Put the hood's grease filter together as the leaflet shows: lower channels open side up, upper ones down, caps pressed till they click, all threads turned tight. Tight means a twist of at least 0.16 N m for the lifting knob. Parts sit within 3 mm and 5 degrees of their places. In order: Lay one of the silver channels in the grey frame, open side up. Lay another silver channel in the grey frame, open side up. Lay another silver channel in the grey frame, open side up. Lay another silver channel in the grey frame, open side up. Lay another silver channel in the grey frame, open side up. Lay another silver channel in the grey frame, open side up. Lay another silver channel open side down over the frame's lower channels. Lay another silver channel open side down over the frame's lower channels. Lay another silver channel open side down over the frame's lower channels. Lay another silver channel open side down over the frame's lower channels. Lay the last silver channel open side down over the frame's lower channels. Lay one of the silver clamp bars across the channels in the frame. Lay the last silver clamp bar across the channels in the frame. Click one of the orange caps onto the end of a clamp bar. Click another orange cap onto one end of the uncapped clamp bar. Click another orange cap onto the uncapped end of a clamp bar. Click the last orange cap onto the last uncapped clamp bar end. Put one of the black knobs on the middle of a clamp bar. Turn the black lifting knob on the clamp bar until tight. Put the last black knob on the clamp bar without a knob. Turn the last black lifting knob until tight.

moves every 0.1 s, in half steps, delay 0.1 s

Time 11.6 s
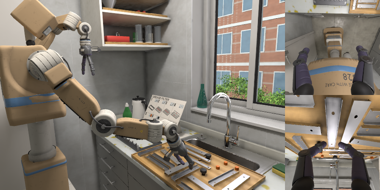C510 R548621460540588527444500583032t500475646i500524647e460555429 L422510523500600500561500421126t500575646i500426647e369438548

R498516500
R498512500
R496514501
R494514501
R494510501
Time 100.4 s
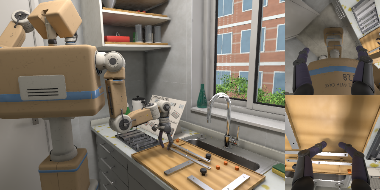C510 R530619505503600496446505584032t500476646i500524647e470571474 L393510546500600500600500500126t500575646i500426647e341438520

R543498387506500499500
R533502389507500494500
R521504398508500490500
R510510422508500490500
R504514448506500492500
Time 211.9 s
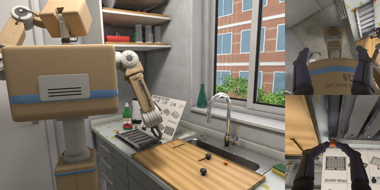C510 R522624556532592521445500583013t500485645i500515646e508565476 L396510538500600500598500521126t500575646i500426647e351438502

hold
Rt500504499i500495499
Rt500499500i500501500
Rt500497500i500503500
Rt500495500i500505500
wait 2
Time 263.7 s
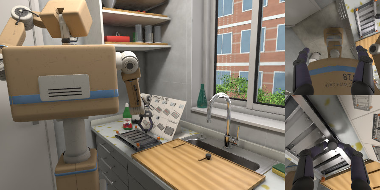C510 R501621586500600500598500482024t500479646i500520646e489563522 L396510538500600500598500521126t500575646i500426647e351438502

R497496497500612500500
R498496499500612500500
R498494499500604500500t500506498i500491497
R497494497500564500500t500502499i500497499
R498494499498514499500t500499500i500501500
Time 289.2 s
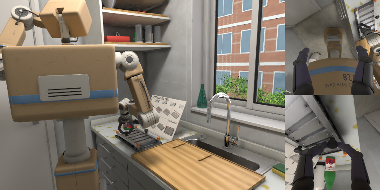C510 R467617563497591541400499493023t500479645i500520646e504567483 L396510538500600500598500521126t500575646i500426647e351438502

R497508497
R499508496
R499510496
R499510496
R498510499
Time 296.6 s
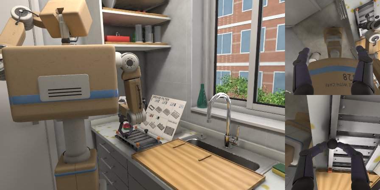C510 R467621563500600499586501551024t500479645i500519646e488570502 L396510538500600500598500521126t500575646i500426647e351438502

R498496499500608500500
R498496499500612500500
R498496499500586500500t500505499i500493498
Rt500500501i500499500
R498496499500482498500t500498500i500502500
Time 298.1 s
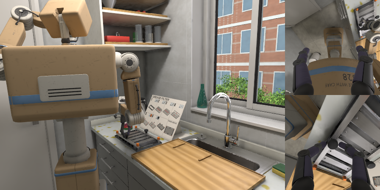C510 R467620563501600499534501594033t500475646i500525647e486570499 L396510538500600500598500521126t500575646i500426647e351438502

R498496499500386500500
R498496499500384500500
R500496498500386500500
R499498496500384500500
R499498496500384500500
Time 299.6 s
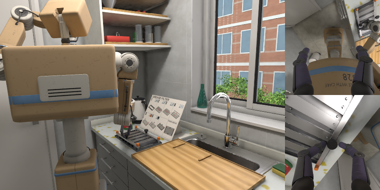C510 R467620563500600500458500409033t500475646i500525647e470570498 L396510538500600500598500521126t500575646i500426647e351438502

R499496496500482500500t500504500
R500496498i500497499
Rt500506498i500491497
Rt500510496i500485494
hold
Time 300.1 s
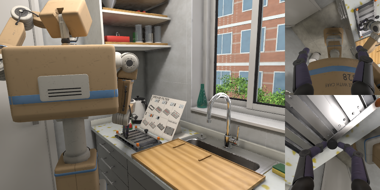C510 R467621563499600500482500402026t500478646i500520646e469569499 L396510538500600500598500521126t500575646i500426647e351438502

R500496498500524500500t500511497i500485495
R500496498500568500500t500510497
R499496496500604498500
R499496496500616498500
R498496499502616500500
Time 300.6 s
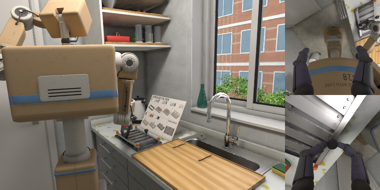C510 R467621563500600500443500417023t500479646i500520646e471570498 L396510538500600500598500521126t500575646i500426647e351438502

R498498499502616500500
R500498498500618500500
R500496498500616500500
R500496498500616500500
R497496497500618500500
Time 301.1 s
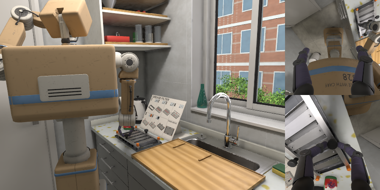C510 R467621563501600500400501506023t500479646i500520646e477571497 L396510538500600500598500521126t500575646i500426647e351438502

R497496497502616500500
R498496499502616500500
R500498498500616500500t500509497i500487495
R500498498500616500500
R498496499500616500500i500487496
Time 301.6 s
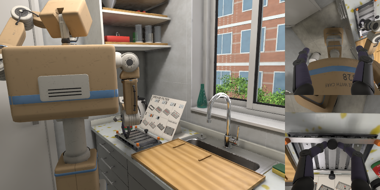C510 R467621563501600500455501590023t500479646i500519646e482571497 L396510538500600500598500521126t500575646i500426647e351438502

R498496499500616500500i500486496e520496514
R497496497500614500500
R499498496502616500500
R499498496500616500500
R499496496500616500500
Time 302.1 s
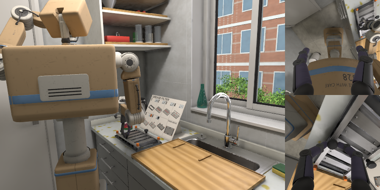C510 R467621563500600499554501584024t500480646i500520646e487570500 L396510538500600500598500521126t500575646i500426647e351438502

R498496499500616500500t500508498i500488496
R498496499500618500500t500507498
R497496497500618500500
R499498496500614500500i500489497
R500498498500588500500t500503499i500495499
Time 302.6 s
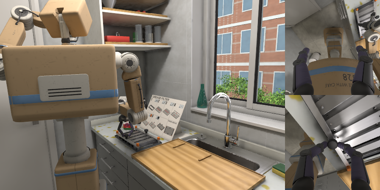C510 R467621563499600500600501495024t500479646i500520646e490569504 L396510538500600500598500521126t500575646i500426647e351438502

Rt500501500i500500501
R498496499500484498500t500498500i500502500
R498496499500430500500t500496500i500504500
R498498499500396500500
R499498496500386500500
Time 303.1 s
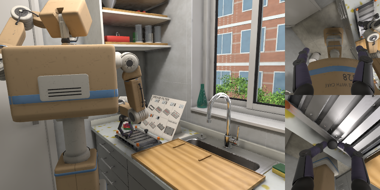C510 R467621563499600500597500477029t500477646i500522647e491569505 L396510538500600500598500521126t500575646i500426647e351438502

R499498496500384500500
R500496498500386500500i500501500
R498496499500386500500
R500496498500384500500
R500498498500386502500
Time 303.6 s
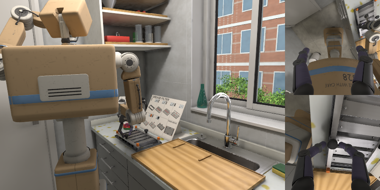C510 R467621563500600499570501571033t500475646i500525647e487570501 L396510538500600500598500521126t500575646i500426647e351438502

R500498498500384502500
R497498497500384500500
R497496497502386500500
R498496499500384500500
R500496498500386500500
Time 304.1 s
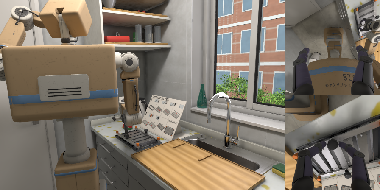C510 R467621563501600499475501597033t500475646i500525647e483570498 L396510538500600500598500521126t500575646i500426647e351438502

R500496498500386500500
R500498498500386500500
R500498498500388500500
R500496498500384500500
R497496497500386500500
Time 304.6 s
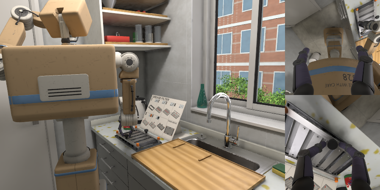C510 R467621563501600500404501529033t500475646i500525647e478570496 L396510538500600500598500521126t500575646i500426647e351438502

R497496497500384500500
R500498498500386500500
R500498498500386500500
R500498498500386500500
R498496499500386500500
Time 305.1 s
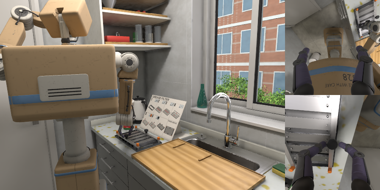C510 R467621563500600500425500433033t500475646i500525647e473570497 L396510538500600500598500521126t500575646i500426647e351438502

R500496498500406500500t500501499i500497499e491498506
R499496496500448500500t500505499i500492498
R499498496502482500500t500505500i500495500
hold
R500498498500500500500t500501500i500498500
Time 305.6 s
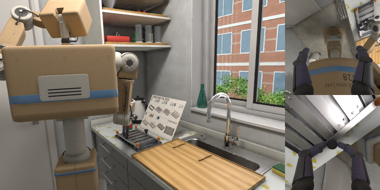C510 R467621563499600501480500402026t500478646i500520646e470570498 L396510538500600500598500521126t500575646i500426647e351438502

Rt500505498i500491497
Rt500509496i500486494
R500498498500524500500
R500496498500568500500t500510497i500485495
R500496498500602500500
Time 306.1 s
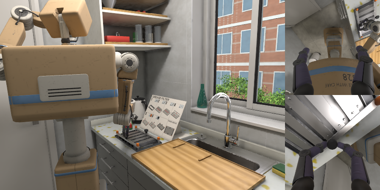C510 R467621563499600500475500403023t500479645i500519645e471570498 L396510538500600500598500521126t500575646i500426647e351438502

R498496499500616500500
R498496499500616498500
R499496496500616498500
R499498496500618500500
R500498498502616500500
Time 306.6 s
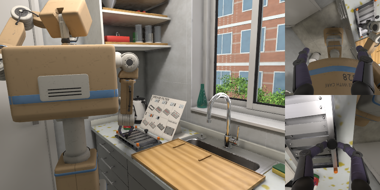C510 R467621563501600500406501467023t500479645i500519646e476570496 L396510538500600500598500521126t500575646i500426647e351438502

R498496499500614500500
R500496498500616500500
R500498498500618500500
R500498498502616500500
R497496497500618500500
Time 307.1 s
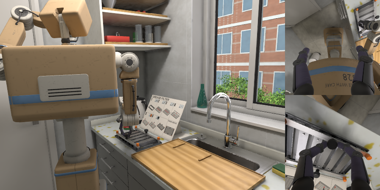C510 R467621563501600500423501564023t500479645i500519646e481571497 L396510538500600500598500521126t500575646i500426647e351438502

R497496497500616500500
R498498499500616500500
R500498498500616500500
R497496497500614500500
R497498497500618500500
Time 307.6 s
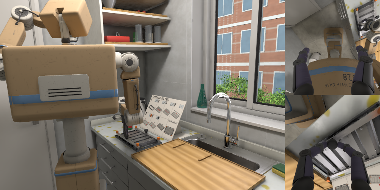C510 R467621563500600499517501599023t500479645i500519646e485570499 L396510538500600500598500521126t500575646i500426647e351438502

R498498499500618500500
R498496499500618500500
R498496499500618500500t500508497i500486495
R497498497500616500500
R497498497500616500500
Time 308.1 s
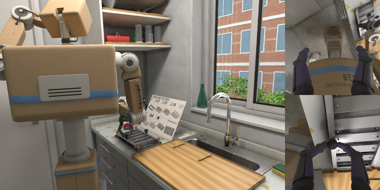C510 R467621563499600500594501535023t500479645i500519646e489569502 L396510538500600500598500521126t500575646i500426647e351438502

R497496497500616498500
R497496497500590498500t500504499i500493498
R500498498500544500500t500500501i500499500
R500496498500484500500t500498500i500502500
R497496497500430500500t500497500i500503500
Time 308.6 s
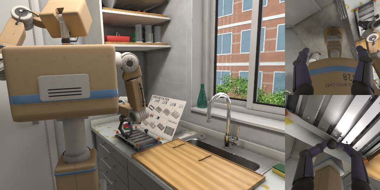C510 R467621563500600500590500456025t500479646i500520646e491568506 L396510538500600500598500521126t500575646i500426647e351438502

R498498499500398500500
R500498498500386500500
R500498498500386500500i500501500
R500496498500382500500
R497496497500386500500i500502500
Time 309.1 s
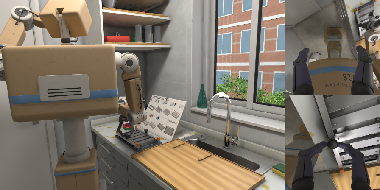C510 R467621563500600499593500537030t500476646i500523646e489570502 L396510538500600500598500521126t500575646i500426647e351438502

R500496498500386500500t500499500
R500498498500386502500
R500498498500386502500
R497498497500384500500
R498496499500386500500
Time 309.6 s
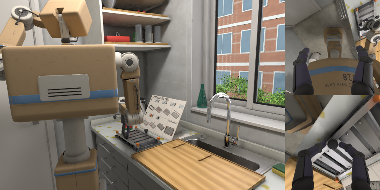C510 R467621563500600499517501599033t500475646i500525646e484570499 L396510538500600500598500521126t500575646i500426647e351438502

R498496499500386500500
R500496498500386500500
R499498496502386500500
R500498498500386500500
R498498499500384500500
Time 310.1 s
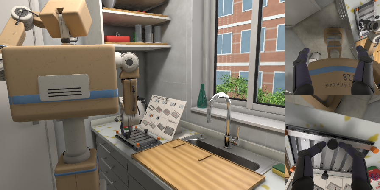C510 R467621563501600500425501566033t500475646i500525646e480571497 L396510538500600500598500521126t500575646i500426647e351438502

R500496498500386500500
R499496496500388500500
R500496498500386500500
R498498499500386500500
R500498498500386500500
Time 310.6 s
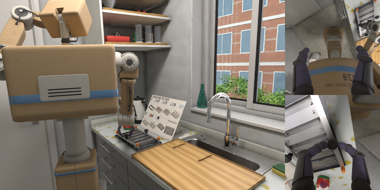C510 R467621563500600500405500469033t500475646i500525646e475570496 L396510538500600500598500521126t500575646i500426647e351438502

R499496496500384500500
R499496496500386500500
R498496499500408500500t500504500i500496500
R498498499500448500500
R500498498502482500500t500504500i500496500
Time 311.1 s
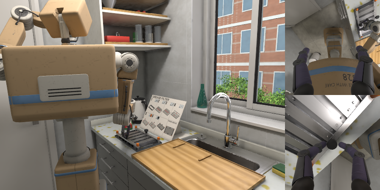C510 R467621563499600500472500404032t500475646i500524646e470569498 L396510538500600500598500521126t500575646i500426647e351438502

Rt500501500
R500496498500500500500t500504499i500494498
Rt500508497i500488496
Rt500510496i500486495
R500496498500526500500t500511496i500485495
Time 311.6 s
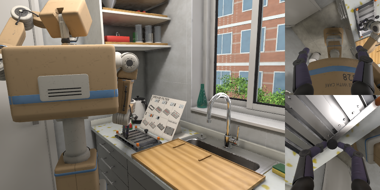C510 R467621563499600500480500402025t500479646i500520646e469569499 L396510538500600500598500521126t500575646i500426647e351438502

R500496498500570500500
R499496496500602498500t500510497
R497496497500616498500
R498496499502616500500
R498498499502618500500
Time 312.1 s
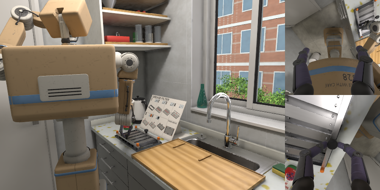C510 R467621563500600500427500432023t500479645i500519646e473570497 L396510538500600500598500521126t500575646i500426647e351438502

R499498496500616500500
R499496496500616500500
R500496498500616500500
R498496499500618500500
R498496499500614500500
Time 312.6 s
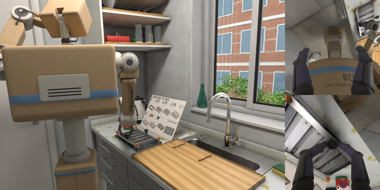C510 R467621563501600500405501530023t500479645i500519646e478571496 L396510538500600500598500521126t500575646i500426647e351438502

R498496499502616500500
R500498498502616500500
R499498496500616500500
R499496496500618500500e520498516
R498496499500616500500
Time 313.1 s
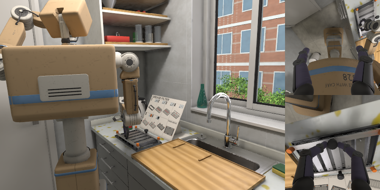C510 R467621563501600499477501597023t500479646i500519646e483570497 L396510538500600500598500521126t500575646i500426647e351438502

R498498499500616500500
R497496497500618500500
R499496496500616500500
R499496496500616500500
R498496499500614500500
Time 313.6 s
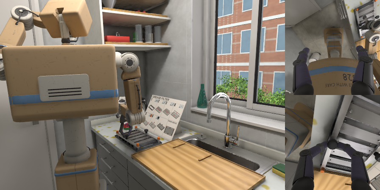C510 R467621563500600499573501569023t500480646i500520646e487570501 L396510538500600500598500521126t500575646i500426647e351438502

R498496499500616500500t500509497i500486495
R497496497500618500500
R499496496500618498500
R500498498500590498500t500505499i500493498
Rt500501500i500500501
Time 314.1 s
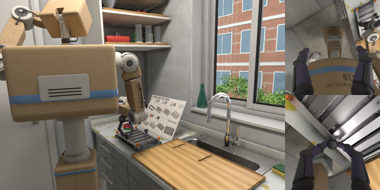C510 R467621563499600500596501472023t500480646i500520646e491569505 L396510538500600500598500521126t500575646i500426647e351438502

R498496499500484500500t500498500i500502500
R498496499500430500500t500496500i500503500
R498498499500396500500
R500498498500386500500t500498500
R499498496500386502500i500501500
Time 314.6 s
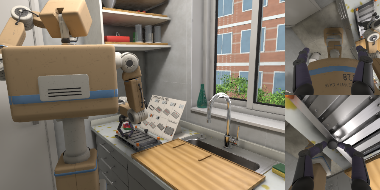C510 R467621563500600499600500496030t500476646i500523646e490569504 L396510538500600500598500521126t500575646i500426647e351438502

R499496496500384502500t500499500i500502500
R497496497500384500500
R500496498502384500500
R500498498502384500500
R500498498500386500500
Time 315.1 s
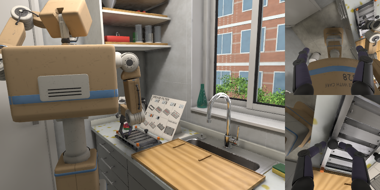C510 R467621563500600499556501583034t500475646i500525646e486570500 L396510538500600500598500521126t500575646i500426647e351438502

R497498497500384500500
R498496499500384500500
R498496499500386500500
R500496498500386500500
R499498496500384500500
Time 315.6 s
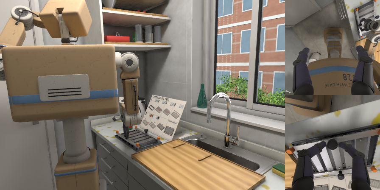C510 R467621563501600500458501591034t500474646i500525646e482571497 L396510538500600500598500521126t500575646i500426647e351438502

R500498498500388500500
R498496499500386500500
R500496498500386500500
R500496498500386500500
R500498498500386500500
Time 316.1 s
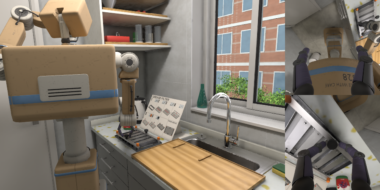C510 R467621563500600500401500510034t500474646i500525646e477570496 L396510538500600500598500521126t500575646i500426647e351438502

R498498499500386500500
R497496497500388500500
R499496496500384500500
R500498498500384500500
R500498498502406500500t500505500i500495500
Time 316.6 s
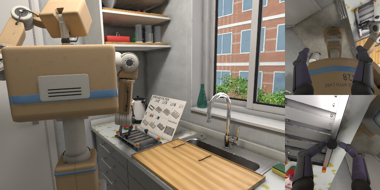C510 R467621563500600500438500421034t500474646i500525646e472570497 L396510538500600500598500521126t500575646i500426647e351438502

R498496499502448500500e499500502
R500496498500482500500
Ri500498499
Rt500505498i500492497
Rt500509496i500486495
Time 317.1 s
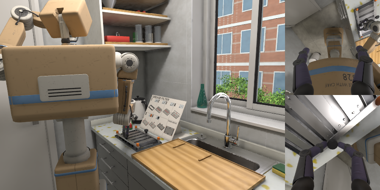C510 R467621563499600500479500402027t500478646i500521647e470570498 L396510538500600500598500521126t500575646i500426647e351438502

Rt500510496i500486495
R499496496500524500500t500514494i500479491
R499496496500568500500t500518493i500474489
R498496499500600498500t500519493i500472488
R498496499500614498500t500519492i500473488
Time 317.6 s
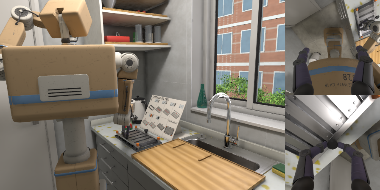C510 R467621563499600500460500409023t500480645i500519645e471570498 L396510538500600500598500521126t500575646i500426647e351438502

R500496498502614500500
R500496498502612500500
R499496496500612500500
R498496499500614500500
R498498499500612500500
